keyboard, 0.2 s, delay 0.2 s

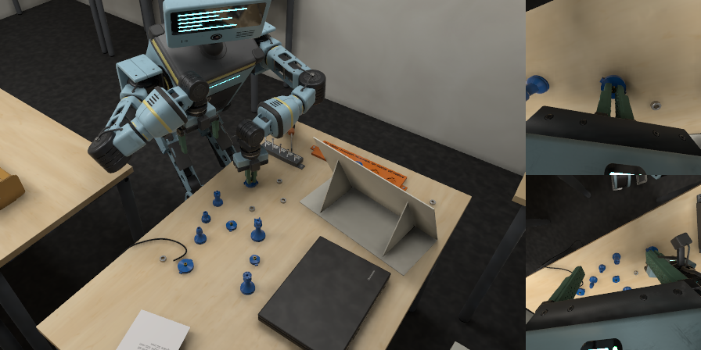R -197 939 1145, 0 100 0, 77 0 64, 110. L -36 1127 1166, 0 100 0, 91 0 42, 9. Base. Camera 1898, 0 69 73, 100 0 0

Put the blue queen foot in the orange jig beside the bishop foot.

L> d32 r16 w14 q5 x9
